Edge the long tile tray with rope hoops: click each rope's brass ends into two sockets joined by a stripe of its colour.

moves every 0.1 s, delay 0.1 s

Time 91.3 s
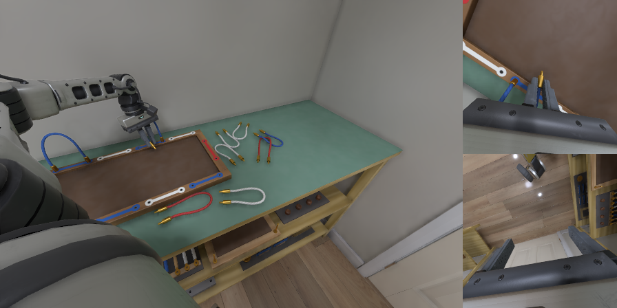C541 R595561242500600500465500594110e592477176 L421598382506600500437504422011e397530313 E535541

L488497503513502514500
L488497503513502514500
L487497502512501515500
L487497502512501515500
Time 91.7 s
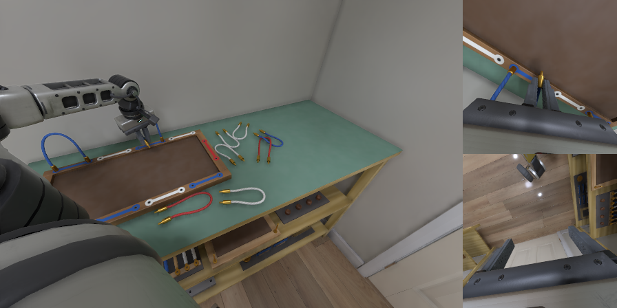C541 R595561242500600500465500594110e592477176 L416597383485597519434505425011e393530308 E535541

L487496502512502515500
L487496502512502515500
L487497502512501515500
L488498502511501515500e499503496
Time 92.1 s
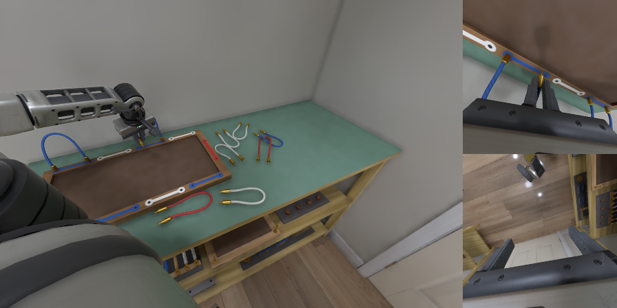C541 R595561242500600500465500594110e592477176 L410595384465586537432503427011e391530305 E535541

L489499502511501514500e500503498
L492500502510501512500e501502500
L495502501508501510500
L498503501505501507500
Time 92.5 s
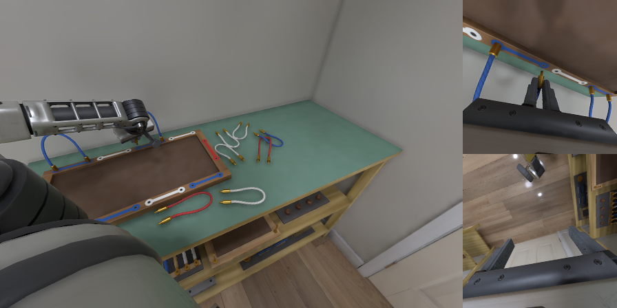C541 R595561242500600500465500594110e592477176 L406595384450571549430501428011e391531304 E535541

L499503500
L500502500501500501500
hold
hold
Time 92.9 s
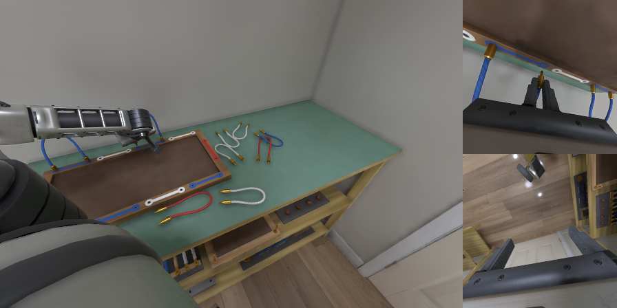C541 R595561242500600500465500594110e592477176 L406596385447567552430500429011e392531305 E535541

hold
L500504499
L499508499
L499510500
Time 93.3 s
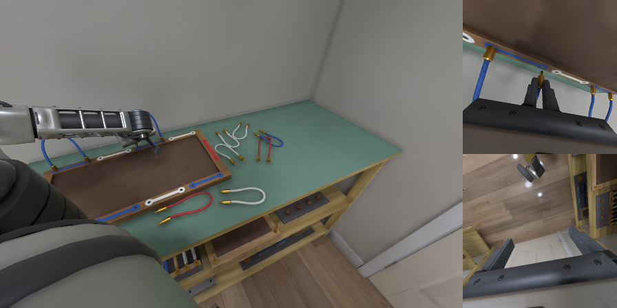C541 R595561242500600500465500594110e592477176 L406597384447567552430500429011e392531305 E535541

L500509500
L501509500
L500509499499500500500
L499507499
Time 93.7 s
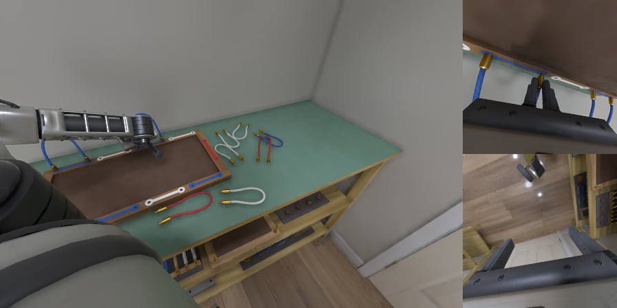C541 R595561242500600500465500594110e592477176 L406601385447567553430500429011e393531307 E535541

L499505499
L499505499498500499500
hold
L499504499
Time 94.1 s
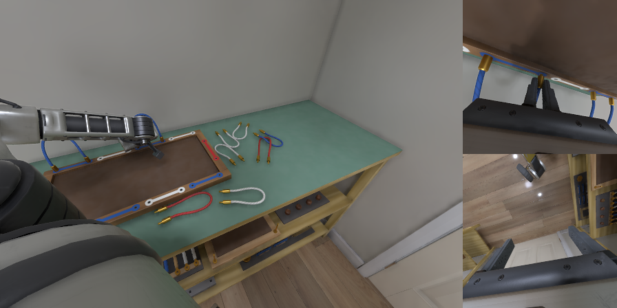C541 R595561242500600500465500594110e592477176 L406601385447567552430500429011e393531307 E535541

L499505499
L499509498497500499500
L498514497496500498500
L498513496
hold
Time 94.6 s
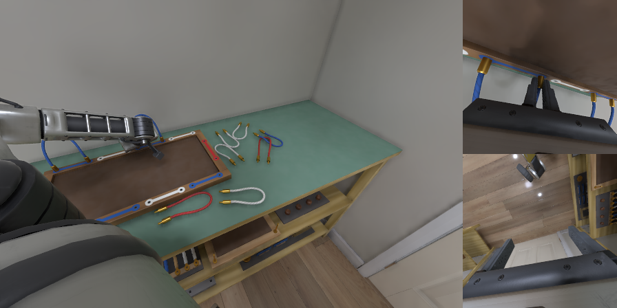C541 R595561242500600500465500594110e592477177 L406602385448568552429500429011e393531308 E535541

hold
L498509497
L498505499499499500500
L499500500501499501500
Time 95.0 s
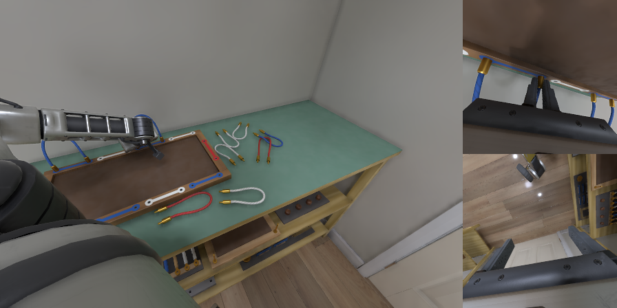C541 R595561242500600500465500594110e592477177 L406602385448567552430500429011e393531308 E535541

L499498501
hold
hold
L499498500501500500517
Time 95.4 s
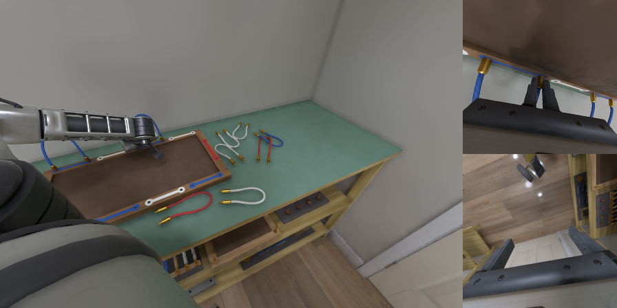C541 R595561242500600500465500594110e592477176 L406602384447567552430500429011e393531308 E535541

L499499500
L500501500500500500500
hold
L500501500
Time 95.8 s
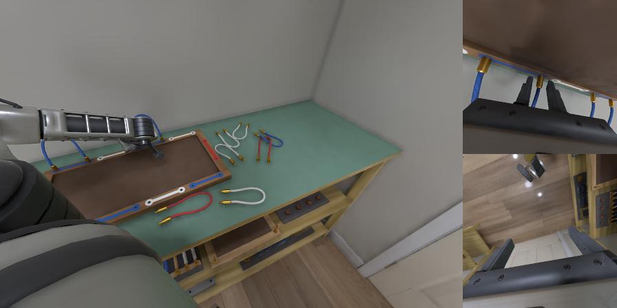C541 R595561242500600500465500594110e592477176 L406602384447567552430500429028e393531308 E535541

hold
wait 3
L502498498
L504495496
L507491493499500500500
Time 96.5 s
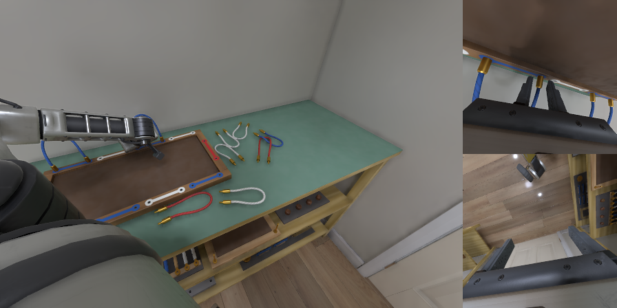C541 R595561242500600500465500594110e592477176 L407601384447567552430500429028e393531307 E535541

L510488490498500499500
L513486487495500496500
L514485486492501494500
L514487486489500492500
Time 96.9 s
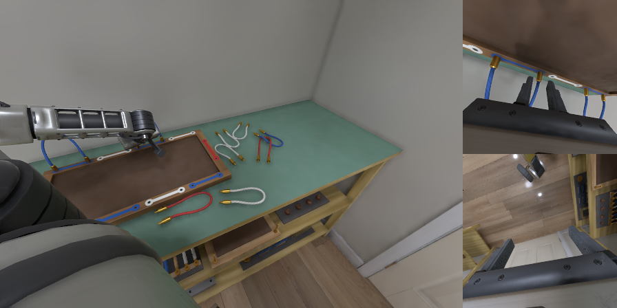C541 R595561242500600500465500594110e592477176 L412595378451573547429499429028e391531304 E535541

L514490487487500490500
L514490487486501489500
L514490487485501489500
L516491488485501489500
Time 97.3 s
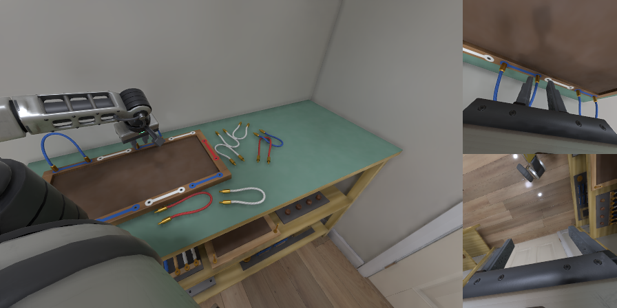C541 R595561242500600500465500594110e592477176 L418591372464588531428495430028e390531302 E535541

L520493490485501489500
L527496494485501489500
L534499498485502488500
L542502502485502488500
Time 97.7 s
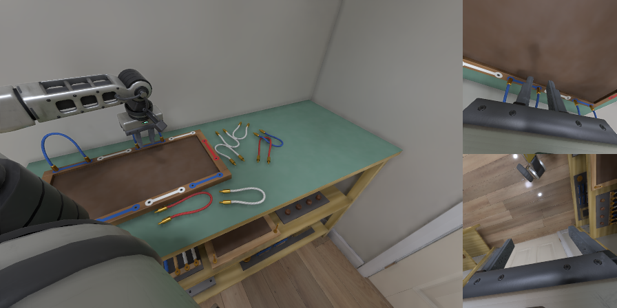C541 R595561242500600500465500594110e592477176 L429589370481598511426493434028e394530308 E535541

L548504504486502489500
L550504505486503489500
Re500500501 L550504505486503488500e531493530
L551504505486503487500
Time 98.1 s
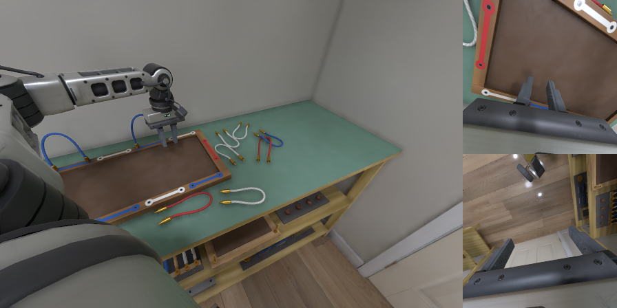C541 R595561242500600500465500594110e592477176 L450591371498599489422492438028e406528322 E535541

L551504506487502487500
L550505505486502488500
L550505505487503488500
L550505505487503487500
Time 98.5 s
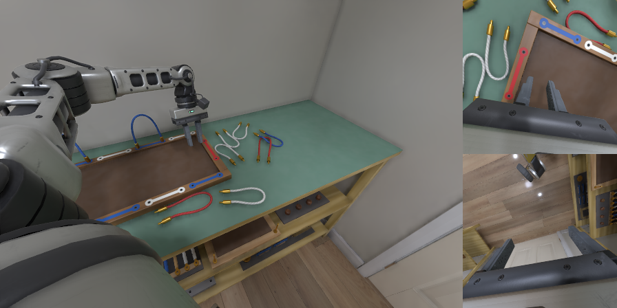C541 R595561242500600500465500594110e592477176 L472592374515594469418494443028e423528333 E535541

L549505505487502487500
L544504504489502489500
L536503504491501491500
L524502503494500493500
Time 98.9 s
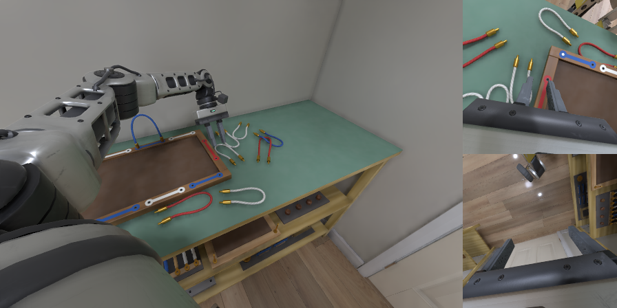C541 R595561242500600500465500594110e592477176 L489594375527585455416498446028e438533338 E535541

L514502502497500496500
L506501502499500498500
L502500501
hold
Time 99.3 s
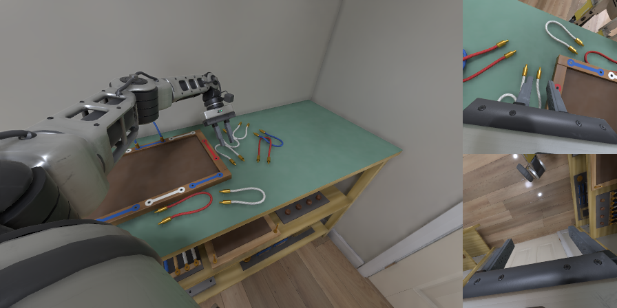C541 R595561242500600500465500594110e592477176 L495594376532581450416500446028e448536339 E535541

hold
hold
L502506497
L504514494
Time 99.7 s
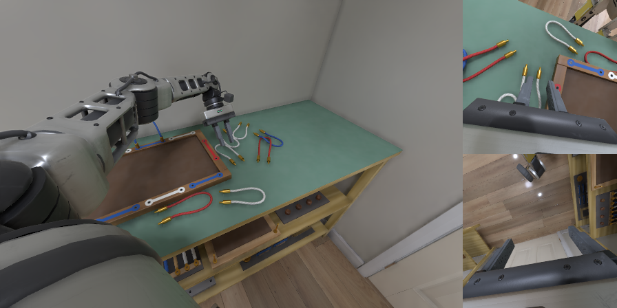C541 R595561242500600500465500594110e592477176 L495595376532581451416500446028e448537339 E535541

L506524490
L507529488
L507528490
L505522493
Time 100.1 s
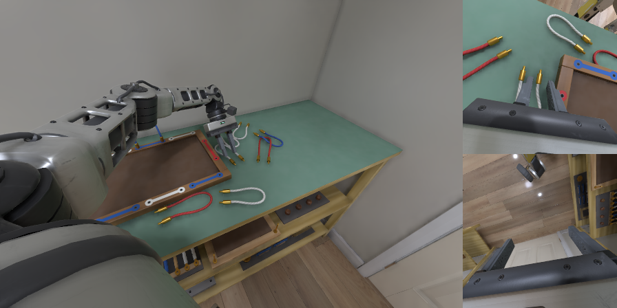C541 R595561242500600500465500594110e592477176 L498606372532581451416500446028e447541338 E535541

L503513496
L501507499
L500503500
hold
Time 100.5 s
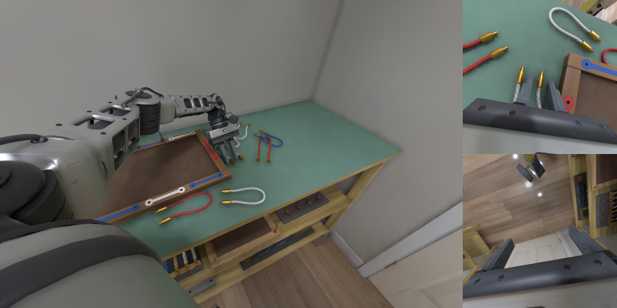C541 R595561242500600500465500594110e592477176 L499610371532581451416500446028e448543338 E535541

hold
L500500500500500500472
hold
hold
hold
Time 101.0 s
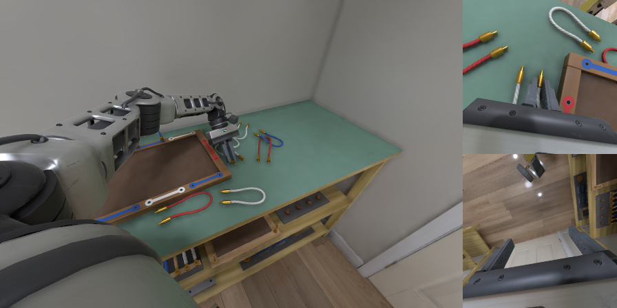C541 R595561242500600500465500594110e592477176 L499610371532581451416500446011e447543338 E535541

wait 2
L500497500
L500494500
L500488500e496490501
L500482500500499501500
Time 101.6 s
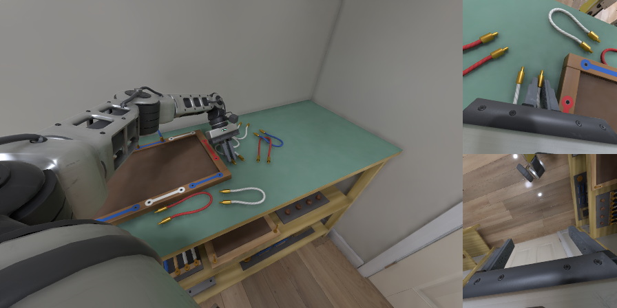C541 R595561242500600500465500594110e592477176 L499609370532581451416500446011e447541338 E535541

L500474500502499502500
L500468500504499503500
L500460500505498505500
L500454500506497507500
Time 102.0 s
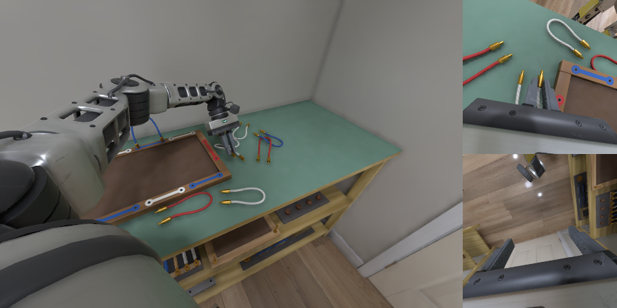C541 R595561242500600500465500594110e592477176 L499597371530584455417499445011e441533338 E535541

L500450500509496508500
L499449500510496509500
L496451500510495510500
L493454502509493511500e496474496
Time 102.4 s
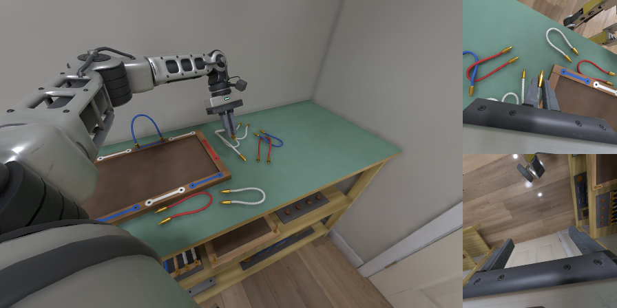C541 R595561242500600500465500594110e592477176 L498575371521592468420497440011e436522337 E535541

L487460503507492511500e496476495
L481467504505491511500
L473475506502489511500
L468481507500487510500
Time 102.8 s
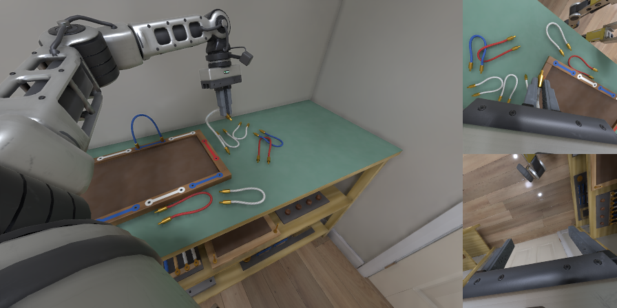C541 R595561242500600500465500594110e592477176 L492559372508597479430491429011e434513335 E535541

L462487508498486510500
L458491509497485511500
L460494509497484511500
L465495508498484510500
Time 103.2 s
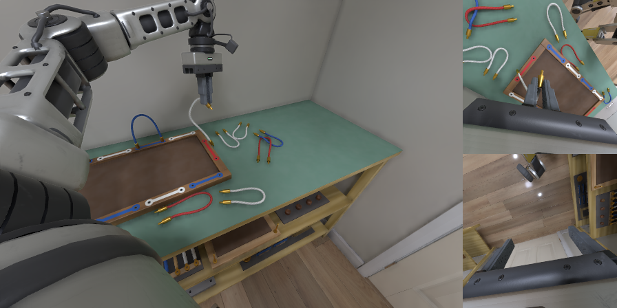C541 R595561242500600500465500594110e592477176 L475554376498597477449479416011e430512334 E535541

L471496506499483509500
L477497505499483508500
L484498504500483507500
L490499502501482507500
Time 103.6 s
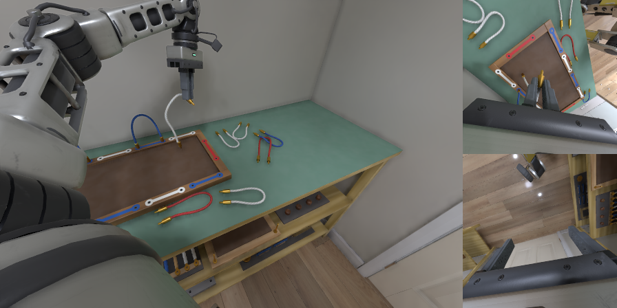C541 R595561242500600500465500594110e592477176 L463552378492596474475473407011e429512333 E535541

L495499501502482506500e499497499
L498499500502481506500e500495499
L500500500502477507500
L501500500503471508500
